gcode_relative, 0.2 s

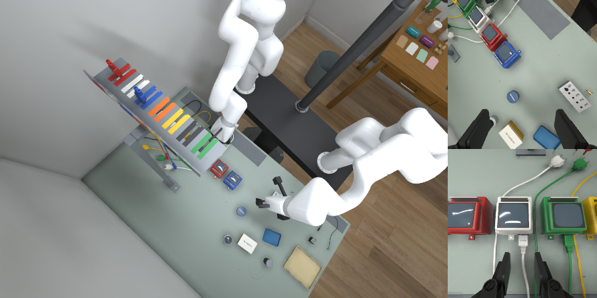R 453 -180 77, 46 4 -89, 9 -100 0, 36. L 514 192 205, 5 -34 -94, -80 55 -24, 89. Camera 760 20 1115, -28 -13 -95, -71 70 11

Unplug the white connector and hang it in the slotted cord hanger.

T1 G91 G1 X14.8 Y0.5 Z-23.0
